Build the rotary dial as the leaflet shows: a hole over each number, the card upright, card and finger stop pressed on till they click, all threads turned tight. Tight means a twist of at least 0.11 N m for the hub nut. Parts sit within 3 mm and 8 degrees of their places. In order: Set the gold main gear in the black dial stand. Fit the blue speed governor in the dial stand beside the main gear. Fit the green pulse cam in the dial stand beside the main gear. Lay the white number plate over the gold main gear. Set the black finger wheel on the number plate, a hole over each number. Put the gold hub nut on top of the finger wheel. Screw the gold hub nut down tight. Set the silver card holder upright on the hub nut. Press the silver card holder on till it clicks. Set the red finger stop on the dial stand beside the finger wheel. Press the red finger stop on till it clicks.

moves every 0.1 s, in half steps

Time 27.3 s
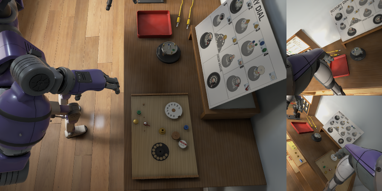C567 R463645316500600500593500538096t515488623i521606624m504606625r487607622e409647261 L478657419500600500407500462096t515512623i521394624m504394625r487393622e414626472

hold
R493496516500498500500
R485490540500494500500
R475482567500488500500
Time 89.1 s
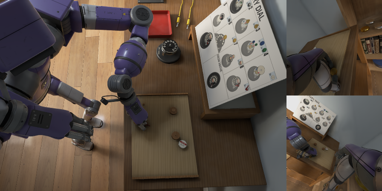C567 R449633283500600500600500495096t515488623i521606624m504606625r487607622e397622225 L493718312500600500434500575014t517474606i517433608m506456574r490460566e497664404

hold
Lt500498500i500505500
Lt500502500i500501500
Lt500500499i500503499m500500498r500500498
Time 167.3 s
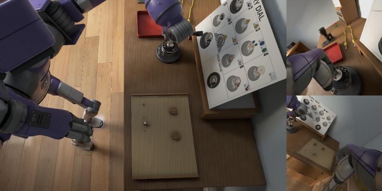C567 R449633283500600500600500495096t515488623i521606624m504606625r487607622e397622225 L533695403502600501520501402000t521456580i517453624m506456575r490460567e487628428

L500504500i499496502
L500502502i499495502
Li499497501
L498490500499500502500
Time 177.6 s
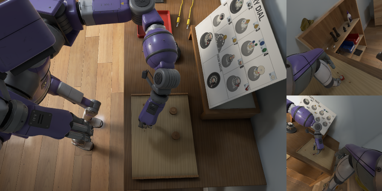C567 R449633283500600500600500495096t515488623i521606624m504606625r487607622e397622225 L503701309499600500547501588019t515477624i515428625m506457574r490460566e499644399

Lt500497500i500505500
Lt500497500i500504500
Lt500499500
Lt500493499i501508498m500500499r500500499
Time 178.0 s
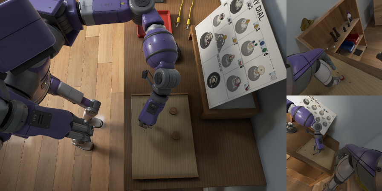C567 R449633283500600500600500495096t515488623i521606624m504606625r487607622e397622225 L503701309499600500547501588014t515474624i515433625m506457574r490460566e499644399

Lt500499500i500502500m500499500r500500501
Lt501494499i501507499m500500499r500500499
L500504500t500502501i499497501m500500501r500500501
L502520500500496500500m500500501
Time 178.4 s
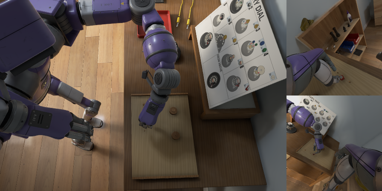C567 R449633283500600500600500495096t515488623i521606624m504606625r487607622e397622225 L503702309499600500547501588009t515471624i516437625m506457574r490460566e499644399

L502538500500492500500
L500544500i500498500
L500538500500496500500
L500530500
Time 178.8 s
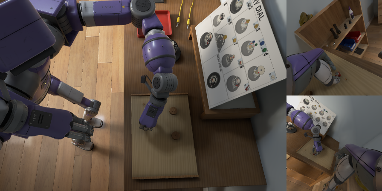C567 R449633283500600500600500495096t515488623i521606624m504606625r487607622e397622225 L504710309499600500543501590012t515473625i515434625m506456574r490460566e499648399

L500522500
L500510500
hold
hold
Lt500495500i500502500
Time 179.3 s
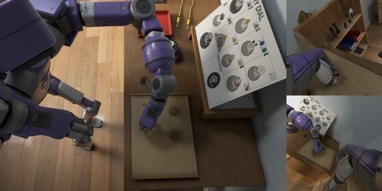C567 R449633283500600500600500495096t515488623i521606624m504606625r487607622e397622225 L504712309499600500543501590012t515473625i515434625m506456574r490460566e499650399

Lt500494500i500504500
Lt500494500i500504500
Lt500494500i500504500
Lt500495500i500504500
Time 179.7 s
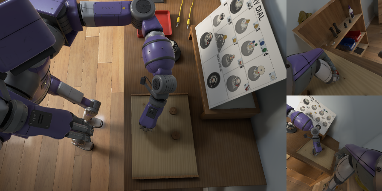C567 R449633283500600500600500495096t515488623i521606624m504606625r487607622e397622225 L504712309499600500543501590003t515466625i515439625m506456574r490460566e499650399

Lt500495499i501504500
Lt500498499i500502499
Lt500492497i501508497m500500498r500500498
Lt501486495i502514495m500500497r500500497
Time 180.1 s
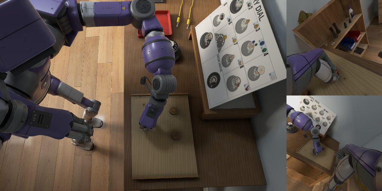C567 R449633283500600500600500495096t515488623i521606624m504606625r487607622e397622225 L504712309499600500543501590001t515464624i516440625m506456573r490460565e499650399

Lt502483493i503516494
Lt502483494m500500497r500500497
Lt502484494m500500497r500500497
L500496500m500500497
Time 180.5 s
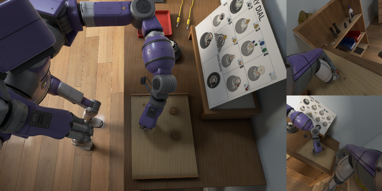C567 R449633283500600500600500495096t515488623i521606624m504606625r487607622e397622225 L504712309499600500543501590000t515463624i516440625m507456570r490460561e499650399

L500478500m500500497r500500497e500482500
L500456502e499470506
L502428508500498500500m500500497r500499497e497460515
L507412523500490500500e493454532
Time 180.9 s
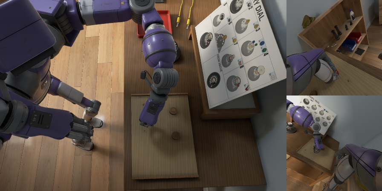C567 R449633283500600500600500495096t515488623i521606624m504606625r487607622e397622225 L504703310499600500542501591000t515463624i516440625m507456567r490460559e499644401

L518432560500472500500m500500497r500499498e482458574
L527458598500458500500e470464610
L529478618500450500500e456476619
L530490620500446502500m500499498r500499499e445488617
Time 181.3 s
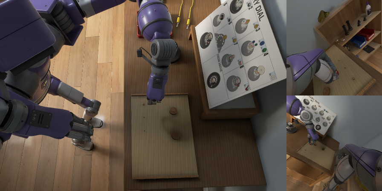C567 R449633283500600500600500495096t515488623i521606624m504606625r487607622e397622225 L509692328500600499515501599000t515463624i516440625m507456564r490459557e492636422

L532494622502446501500e437498611
L532494622502446500500e431502600
L532494620502448501500e430512588
L532494620500448502500e426518579
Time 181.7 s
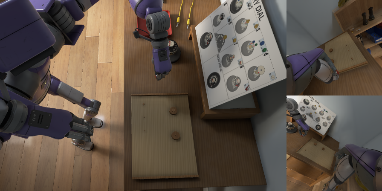C567 R449633283500600500600500495096t515488623i521606624m504606625r487607622e397622225 L517690358499600499469500595000t515463624i516440625m507455563r490458556e478637444

L532494622500446500500e422520571
L531494618502448500500
L531492618502448500500
L529498608502452501500
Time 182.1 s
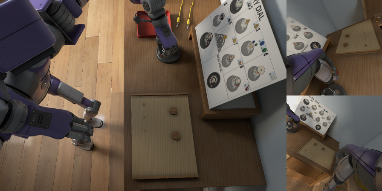C567 R449633283500600500600500495096t515488623i521606624m504606625r487607622e397622225 L523689385499600499434501575000t515463624i516440625m507455563r490458556e461643458

L522514579502464501500
L513526546502480500500t503485494r500499500
L507518521502490500500
hold
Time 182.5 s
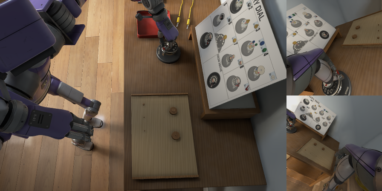C567 R449633283500600500600500495096t515488623i521606624m504606625r487607622e397622225 L526693394499600499424500565000t516463624i516440625m507455563r490457556e454646461

hold
L500502500
L500514500500498500500
L500524502
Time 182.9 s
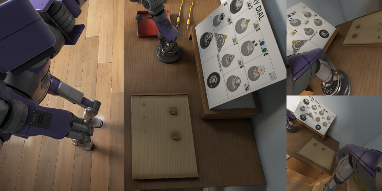C567 R449633283500600500600500495096t515488623i521606624m504606625r487607622e397622225 L526695394499600500423499564000t516463624i516440625m507455563r490457556e455647461

L500524500500498500500
L500516500
L500508500
hold
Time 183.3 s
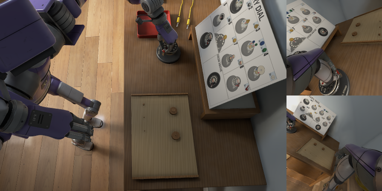C567 R449633283500600500600500495096t515488623i521606624m504606625r487607622e397622225 L526698394499600500423499564000t516463624i516440625m507455563r490457556e454647461

hold
hold
L498502500t501492498i501508498
L498506500t499500500i500501500
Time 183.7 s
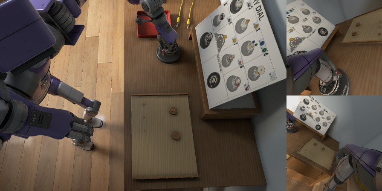C567 R449633283500600500600500495096t515488623i521606624m504606625r487607622e397622225 L526698394499600500423500564000t516463624i516440625m507455563r490457556e454647461

Lt500501500i500499500
L500500500t500502500i500499500
L500486500t500502500i500498500
L500472500t500502500
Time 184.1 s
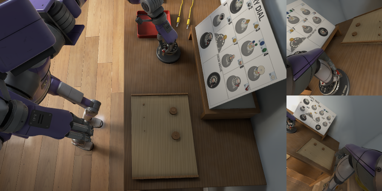C567 R449633283500600500600500495096t515488623i521606624m504606625r487607622e397622225 L526697394499600500423499564004t516466624i516438626m507455563r490457556e454647462

L500462500
L500460500t500503500m500501504r500501504
L502476500t500503500m500501506r500502506
L500492500t499503500i499499500m500501507r500503507
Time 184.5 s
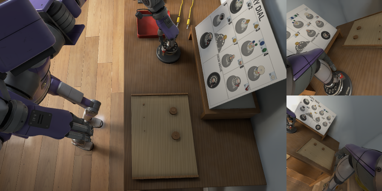C567 R449633283500600500600500495096t515488623i521606624m504606625r487607622e397622225 L526690394499600500423499564007t516469624i516437626m507456567r490459561e454646461

Lm500500503r500501505
L500500500m500500502r500501504
Lt500501500i500499500m500500502
Lt515496500i500493501m499500508r500500503
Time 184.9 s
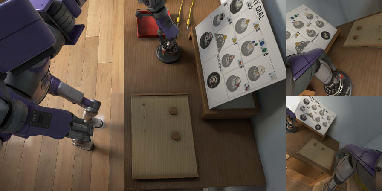C567 R449633283500600500600500495096t515488623i521606624m504606625r487607622e397622225 L526690394499600500423499564009t515470624i515435626m507457571r490460565e454646461

Lt538478492i499462497m498492533r500501515
Lt549460477i503438485m496451554r497476547
Lt537446462i509437476m496405535r493425548
Lt505443455i509459476m499404503r493396514
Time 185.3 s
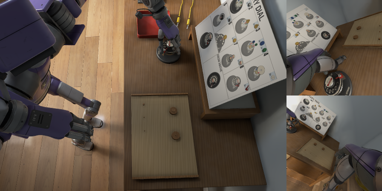C567 R449633283500600500600500495096t515488623i521606624m504606625r487607622e397622225 L526690394499600500423499564030t570425597i520370610m502390627r485417621e454646461

Lt490461469i509480484m502440481
Lt489482486i504495496m502480487r499470486
Lt495500501i499507507m501499499r500497498
Lt497515510i492539525m499535516r501521513
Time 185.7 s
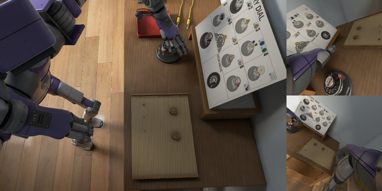C567 R449633283500600500600500495096t515488623i521606624m504606625r487607622e397622225 L526690394499600500423499564024t558399576i524364605m504355610r483363605e454646461

Lt490529514i490570526m500585504r504570511
Lt478541509i495579515m502594470r507594476
Lt468545496i499555502m503565453r506574451
Li501525497m502523464r504531452
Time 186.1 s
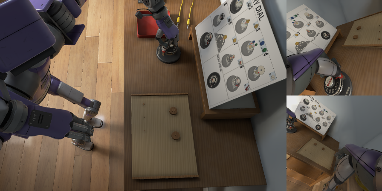C567 R449633283500600500600500495096t515488623i521606624m504606625r487607622e397622225 L526690394499600500423499564000t532444585i517445626m506455584r490459579e454646461

Li500506499r501504478
Lt494506499m500501494r500500493
L502502500t497502499i500505499
L503516497
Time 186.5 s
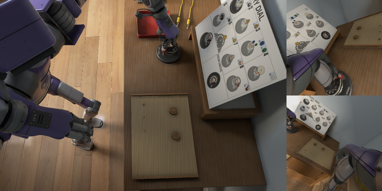C567 R449633283500600500600500495096t515488623i521606624m504606625r487607622e397622225 L526691394499600500423500564000t521455581i517450625m506457575r490460566e455646461

L505528497
L504526499
L502518500
L500514500
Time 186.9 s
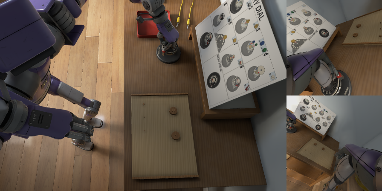C567 R449633283500600500600500495096t515488623i521606624m504606625r487607622e397622225 L527696393499600500423500564000t521456580i517452624m506457575r490460566e455647461

L500512500
L498514500
L498520500
L497524503
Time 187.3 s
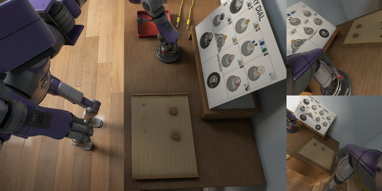C567 R449633283500600500600500495096t515488623i521606624m504606625r487607622e397622225 L527696393501600499423501564000t521456580i518454624m506457575r490460566e455647461

L497528503
L495532505
L493536506
hold
L491536506i499495502
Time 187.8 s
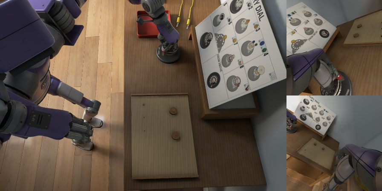C567 R449633283500600500600500495096t515488623i521606624m504606625r487607622e397622225 L528697393501600498423502564000t521456580i518456623m506457575r490460566e456647461

hold
hold
L491538506i499494502
L493538506i499494502
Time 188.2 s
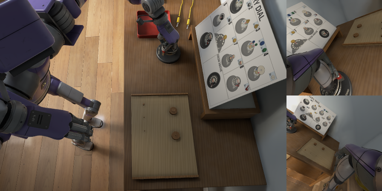C567 R449633283500600500600500495096t515488623i521606624m504606625r487607622e397622225 L528697393502600499423502564000t521456580i518456623m506457575r490460566e456647461

Li499493502
hold
L491538506
Li498489503
L491534506
L493516506i498488503
L493494506i498488503
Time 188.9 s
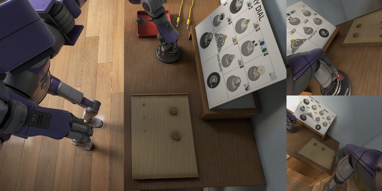C567 R449633283500600500600500495096t515488623i521606624m504606625r487607622e397622225 L527696393500600500423500564000t521456580i517453624m506457575r490460566e456647461

L497474503i499491503
L500458500i499491502
L500466500i500501500
Li501505499
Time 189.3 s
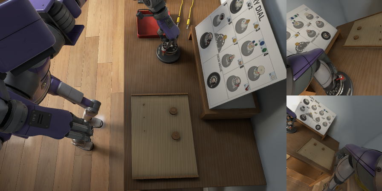C567 R449633283500600500600500495096t515488623i521606624m504606625r487607622e397622225 L527690393499600500423500564000t521456580i516445626m506457575r490460566e455646461

Li500504499
Li501504499
hold
Lt500500508i499494502
Lt498509529i497474504
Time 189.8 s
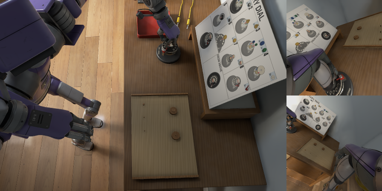C567 R449633283500600500600500495096t515488623i521606624m504606625r487607622e397622225 L527690393499600500423500564000t521456582i517450625m506457575r490460566e455646461

Lt496533543i497456502
Lt495551535i499456499
Lt497546516i501466495
Lt498529500
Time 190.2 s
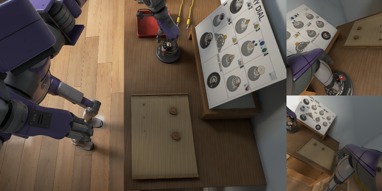C567 R449633283500600500600500495096t515488623i521606624m504606625r487607622e397622225 L527690393499600500423499564055t516500626i515403626m506457575r490460566e455646461

hold
hold
L500502500t500498500i500501500
L498504500t500489501i499507501
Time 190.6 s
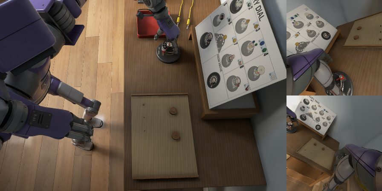C567 R449633283500600500600500495096t515488623i521606624m504606625r487607622e397622225 L527690393499600500423500564070t515511623i516395624m506457575r490460566e455646461

L498506500t500484501i499511501
L498508500t500485501i500514501
L498510500t500487500i500514500
L498512499t500486500i500513500
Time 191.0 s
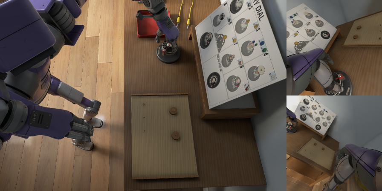C567 R449633283500600500600500495096t515488623i521606624m504606625r487607622e397622225 L526692394499600500423499564044t515493624i515410625m506457575r490460566e455646461

L498514499t500486500i500513500
L498514500t500487500i500513500
L498514500t500491500i500512500
L500516500t500492500i500512500
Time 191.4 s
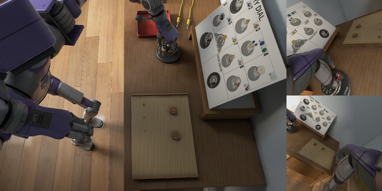C567 R449633283500600500600500495096t515488623i521606624m504606625r487607622e397622225 L526695393499600500423499564021t515478624i515426625m506457575r490460566e455647461

L502514500t500492500i500510500
L500512500t500497499i500504499m500499499
L500512500t500500499i500501500
L500510500t500501500i500501500
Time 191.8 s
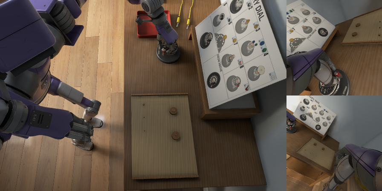C567 R449633283500600500600500495096t515488623i521606624m504606625r487607622e397622225 L526697393499600500423499564011t515472624i515435625m506457574r490460566e455647461

L500506500t501493499i501507499m500500499r500500499
L500504500t500500501i500501500m500500501r500499500
Lt500499500i500501500m500500501
Lt500495499i500505499m500500499r500500499
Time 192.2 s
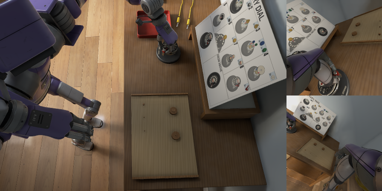C567 R449633283500600500600500495096t515488623i521606624m504606625r487607622e397622225 L526699393499600500423500564009t515471624i516437625m506456574r490459566e455647461

Lt500499500i499500500m500501500r500500501
Lt500496499i500503499m500500499r500501500
Lt500497500i500502500m500500497r500500497
Lt500499500i500501500m500500497r500500497
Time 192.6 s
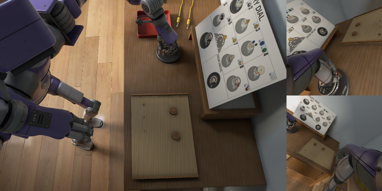C567 R449633283500600500600500495096t515488623i521606624m504606625r487607622e397622225 L526699393499600500423499564003t515467623i516440624m506456572r490460564e455647461

Lm500500497r500500497
Lt500499500i500501500m500500498r500499498
Li500501500
L500498500
Lt500498500
L500498500i500501500
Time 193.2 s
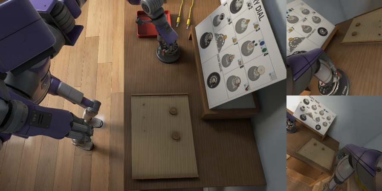C567 R449633283500600500600500495096t515488623i521606624m504606625r487607622e397622225 L526698393499600500423499564003t515467624i516440625m506456570r490459561e455647461

L500496500
Li500502500
Lt500498499i500503499
Lt500497499
hold
Lt500498500i500502500
Lt500499500i500501500
Lt500501500i500499500
Lt500502500
Lt500502500i500498500
